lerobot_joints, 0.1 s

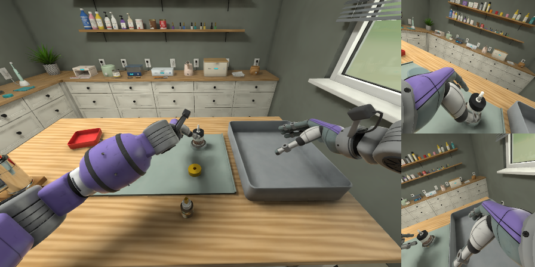R joints 63 80 -34 129 52 -45 102, 521 -228 174, 36 68 -64, 88 -47 0, 96, tips 15 -12 123, 21 106 124, 4 106 125, -12 107 122. L joints 81 30 -58 102 14 -68 118, 655 43 102, 49 -60 -63, -78 -63 0, 37, tips 16 -10 124, 15 -81 126, 7 -44 65, -10 -42 57. Torso joints 417. Base. Head 1 35. Camera 179 1 435, 81 1 -58, 1 -100 0
{"right_j1.pos": 62.7, "right_j2.pos": 80.4, "right_j3.pos": -34.0, "right_j4.pos": 128.9, "right_j5.pos": 52.0, "right_j6.pos": -44.9, "right_j7.pos": 102.5, "right_grip.pos": 100, "right_thumb_x.pos": 15.0, "right_thumb_y.pos": -12.1, "right_thumb_z.pos": 123.1, "right_index_x.pos": 21.1, "right_index_y.pos": 105.7, "right_index_z.pos": 124.2, "right_middle_x.pos": 4.0, "right_middle_y.pos": 106.4, "right_middle_z.pos": 125.3, "right_ring_x.pos": -12.5, "right_ring_y.pos": 106.8, "right_ring_z.pos": 121.6, "left_j1.pos": 81.3, "left_j2.pos": 30.4, "left_j3.pos": -58.1, "left_j4.pos": 101.8, "left_j5.pos": 14.4, "left_j6.pos": -67.9, "left_j7.pos": 118.1, "left_grip.pos": 39, "left_thumb_x.pos": 15.5, "left_thumb_y.pos": -10.2, "left_thumb_z.pos": 124.3, "left_index_x.pos": 14.9, "left_index_y.pos": -80.9, "left_index_z.pos": 125.6, "left_middle_x.pos": 6.7, "left_middle_y.pos": -44.3, "left_middle_z.pos": 64.8, "left_ring_x.pos": -9.9, "left_ring_y.pos": -42.3, "left_ring_z.pos": 57.5, "t1.pos": 417.4, "forward.pos": 0.0, "left.pos": 0.0, "turn_left.pos": 0.0, "pan.pos": 0.7, "tilt.pos": 35.5}

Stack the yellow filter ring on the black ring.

{"right_j1.pos": 62.7, "right_j2.pos": 80.4, "right_j3.pos": -34.0, "right_j4.pos": 128.9, "right_j5.pos": 52.0, "right_j6.pos": -45.0, "right_j7.pos": 102.5, "right_grip.pos": 100, "right_thumb_x.pos": 14.9, "right_thumb_y.pos": -12.0, "right_thumb_z.pos": 123.1, "right_index_x.pos": 21.1, "right_index_y.pos": 105.6, "right_index_z.pos": 124.3, "right_middle_x.pos": 3.9, "right_middle_y.pos": 106.3, "right_middle_z.pos": 125.3, "right_ring_x.pos": -12.6, "right_ring_y.pos": 106.7, "right_ring_z.pos": 121.6, "left_j1.pos": 78.5, "left_j2.pos": 38.3, "left_j3.pos": -57.7, "left_j4.pos": 112.3, "left_j5.pos": 18.6, "left_j6.pos": -66.5, "left_j7.pos": 116.3, "left_grip.pos": 46, "left_thumb_x.pos": 15.5, "left_thumb_y.pos": -6.1, "left_thumb_z.pos": 124.2, "left_index_x.pos": 15.0, "left_index_y.pos": -87.1, "left_index_z.pos": 125.4, "left_middle_x.pos": 6.7, "left_middle_y.pos": -43.3, "left_middle_z.pos": 71.8, "left_ring_x.pos": -9.9, "left_ring_y.pos": -40.3, "left_ring_z.pos": 64.5, "t1.pos": 417.1, "forward.pos": 0.0, "left.pos": 0.0, "turn_left.pos": 0.0, "pan.pos": 0.7, "tilt.pos": 35.4}
